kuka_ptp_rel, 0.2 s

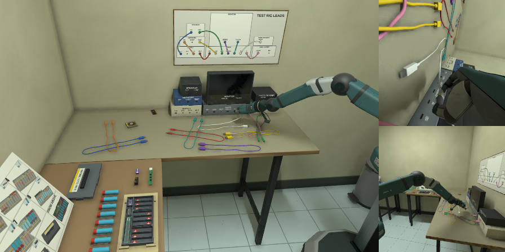R joints 50 62 68 -15 -67, 567 -633 886, -2 -83 -56, 100 -4 3, 5, tips 18 32 107, 18 59 108, 7 45 63. Torso joints 606. Base. Camera 1046 766 1633, -10 -85 -51, -99 10 2

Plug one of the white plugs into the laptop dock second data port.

PTP_REL {A1 0.94, A2 0.70, A3 -2.94, A4 5.21, A5 1.35}
GRIP(0.0)
